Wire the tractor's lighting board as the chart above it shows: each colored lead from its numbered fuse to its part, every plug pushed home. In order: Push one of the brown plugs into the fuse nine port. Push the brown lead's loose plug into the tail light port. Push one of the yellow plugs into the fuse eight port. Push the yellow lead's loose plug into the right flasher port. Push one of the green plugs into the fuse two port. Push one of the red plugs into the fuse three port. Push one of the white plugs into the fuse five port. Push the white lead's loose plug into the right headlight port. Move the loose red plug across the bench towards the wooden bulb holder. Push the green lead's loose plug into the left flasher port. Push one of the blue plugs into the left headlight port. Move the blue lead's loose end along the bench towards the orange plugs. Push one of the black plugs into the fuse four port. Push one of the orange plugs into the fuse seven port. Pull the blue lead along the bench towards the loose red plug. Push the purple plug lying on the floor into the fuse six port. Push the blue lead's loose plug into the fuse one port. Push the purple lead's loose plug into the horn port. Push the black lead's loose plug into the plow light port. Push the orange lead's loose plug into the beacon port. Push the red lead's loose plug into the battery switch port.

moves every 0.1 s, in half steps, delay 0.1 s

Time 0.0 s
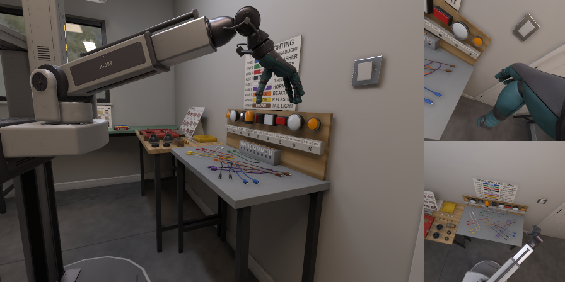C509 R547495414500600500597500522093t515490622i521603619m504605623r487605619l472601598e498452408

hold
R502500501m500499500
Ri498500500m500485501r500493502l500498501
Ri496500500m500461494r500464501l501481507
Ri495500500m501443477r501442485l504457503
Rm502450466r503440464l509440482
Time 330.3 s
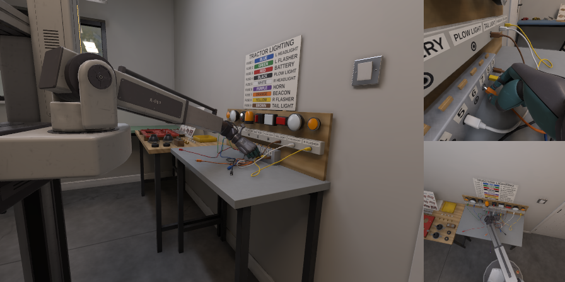C509 R561567525558577526542500409000t516541621i520562623m507533570r492528564l483531556e505525516

R493498500
R494498501
Rt505519491i498481494
R503498499t506512495i496489497
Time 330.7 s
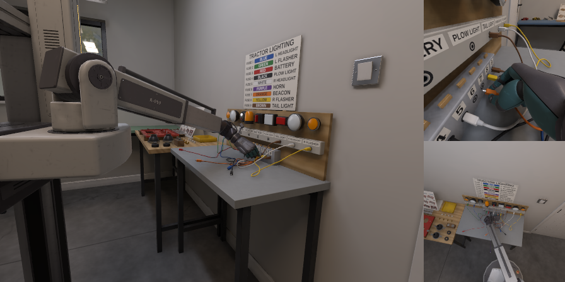C509 R560567526558577526542500409000t513541621i520561622m507533570r492528564l483531556e504524516

R506498502t506509497i497493498
R509500504t505509496i499494498
R510500502t503511496
R509500501t502511495i501492498
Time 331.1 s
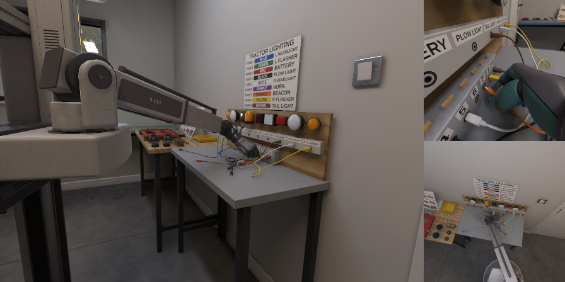C509 R561567526557577526542500409000t517540621i516563622m507533570r492528564l483531556e505524517

Rt502514494i502487497m500500501l500500502
Rt503519491i503480494
Rt503521489i504476492
Rt503524487i505473490
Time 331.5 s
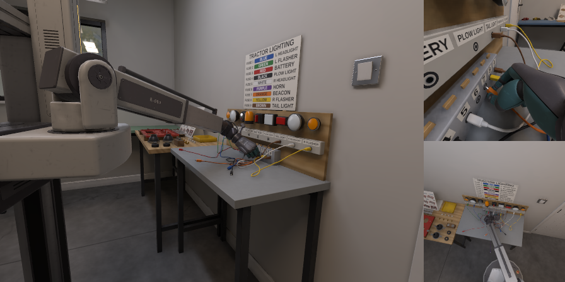C509 R562567526557577526542500409000t517542621i516562622m507532570r492528564l483531557e506524517

Rt504527485i506470488l501500500
R503498499t504531481i507465485m500500499
R502490497
R502482494
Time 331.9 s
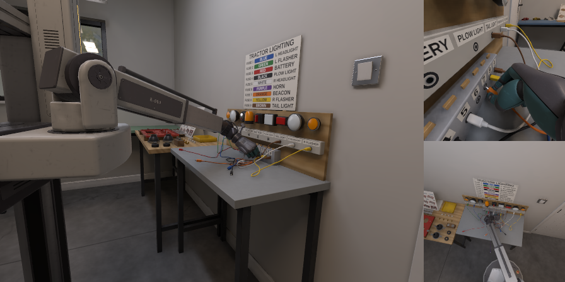C509 R562566526557578526542500409000t518544620i516561622m507533570r492528564l483530556e506524517

R502478494t503526485i506469487
R503480495t503523487i505473489
R507490500t502520489i504477491
R509502504t502518491i504479493
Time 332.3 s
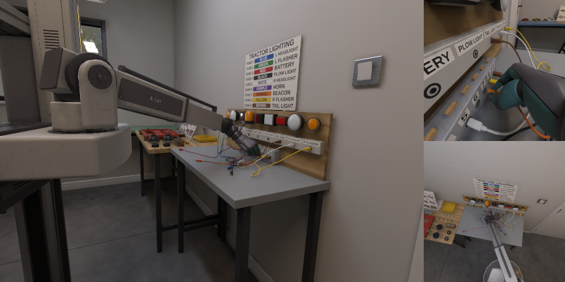C509 R562563525557578526542500409000t517543620i516561622m507533570r492528564l483530556e506521516

R511504508t503517491i503479493
R511502512t505524486i503468487m500500501l500501501
R511500515t506527484i504463483
R511502515t507527484
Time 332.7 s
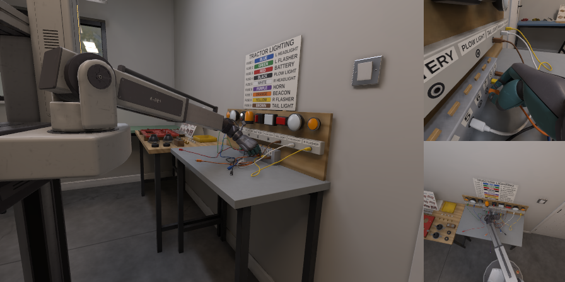C509 R563564527558578526541500409000t514545619i516564622m507533570r492528564l483531556e507522517

R510502510t508526484i507464484
R511502505500498500500i507464485
R512502504t506526484i507462484m500500499
R513502502
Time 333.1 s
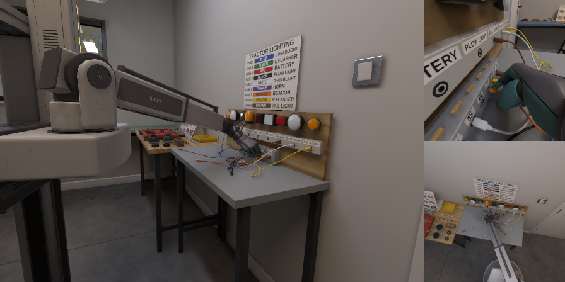C509 R563564527557578525541499409000t514545619i515564623m507533570r492528564l483531557e507522518

hold
Ri507463484
Rt508526485i507465485
hold
Rt506520490i505473491
R508502503t502507497i502491498r500500499
R506502502t500499500i500501500r500501500
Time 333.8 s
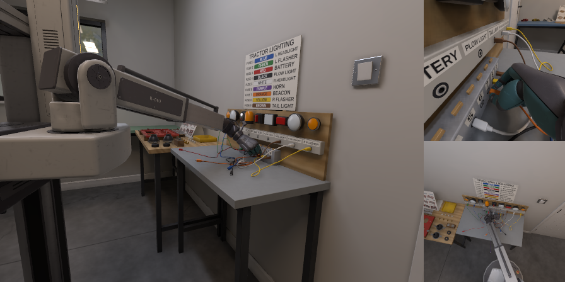C509 R563563527557578526541499409000t512544620i515565623m507533570r492528564l483531557e508522518

R506502499r499500500
R503502495t500499500r500499500
R501500491i500501500r500500499
R501498491t500498499i499503500r500500499
